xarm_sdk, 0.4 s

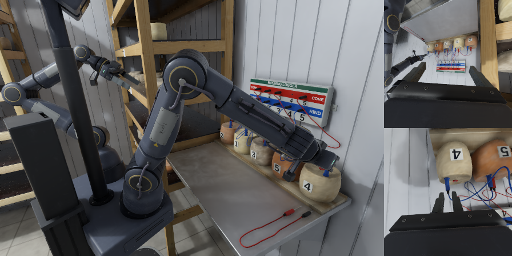R 453 -608 1061, 79 -22 -57, 28 96 2, 19. L 230 102 1292, 52 -63 -58, 77 64 0, 110. Base. Camera -213 -681 1404, 67 65 -36, 68 -73 -5
right.set_servo_cartesian([453.1, -607.6, 1061.0, 178.2, 55.5, 162.2])
right.set_gripper_position(145)
left.set_servo_cartesian([229.8, 102.3, 1292.3, -179.7, 54.8, 130.1])
left.set_gripper_position(850)
base.move(0.0, 0.0, 0.0)

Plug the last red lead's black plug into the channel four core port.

right.set_servo_cartesian([390.6, -589.7, 1063.2, 179.0, 46.7, 161.5])
right.set_gripper_position(199)
left.set_servo_cartesian([228.9, 103.2, 1292.4, -179.6, 54.8, 130.2])
base.move(-0.1, 0.1, 0.0)
